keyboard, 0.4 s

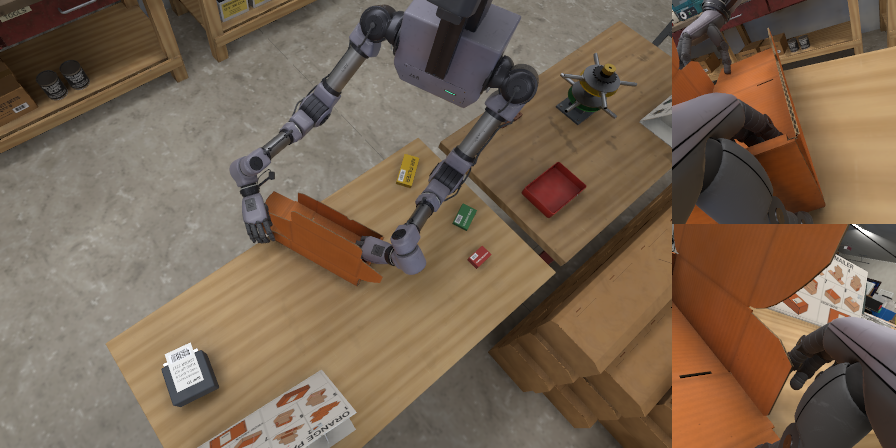R -157 1352 617, 31 89 -33, 9 -38 -92, 60, tips 15 9 125, 24 84 125, 5 85 125, -14 84 122, -36 85 109. L 190 1370 569, 1 96 28, 92 9 -37, 46, tips 15 -16 124, 23 -77 125, 5 -77 125, -14 -78 121, -35 -78 109. Base. Camera 2190, 4 90 43, 100 -5 0

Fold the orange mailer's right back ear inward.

R> d34 r1 w28 q1
